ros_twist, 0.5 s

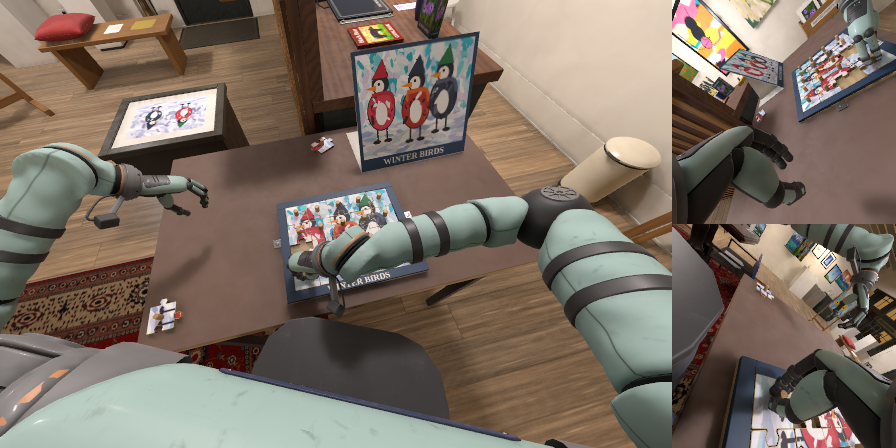R 276 111 31, -2 5 -100, 18 98 4, 3, tips 12 31 104, 20 43 105, 6 49 105. L 368 388 112, 0 0 -100, -77 64 0, 27, tips 13 -20 104, 20 -59 105, 5 -59 106. Camera 143 -5 529, 48 12 -87, 18 -98 -4

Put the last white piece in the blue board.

right_twist: {linear: {x: 0.001, y: -0.001, z: 0.000}, angular: {x: 0.00, y: 0.00, z: 0.02}}
right_gripper: {position: 0.008}
right_thumb: {thumb_x: -0.003, thumb_y: -0.024, thumb_z: 0.007}
right_index: {index_x: 0.002, index_y: 0.011, index_z: 0.002}
right_middle: {middle_x: 0.001, middle_y: 0.019, middle_z: 0.007}
left_twist: {linear: {x: 0.000, y: 0.000, z: 0.000}, angular: {x: 0.00, y: 0.00, z: 0.00}}
left_gripper: {position: 0.027}
left_thumb: {thumb_x: 0.000, thumb_y: 0.000, thumb_z: 0.000}
left_index: {index_x: 0.000, index_y: 0.000, index_z: 0.000}
left_middle: {middle_x: 0.000, middle_y: 0.000, middle_z: 0.000}
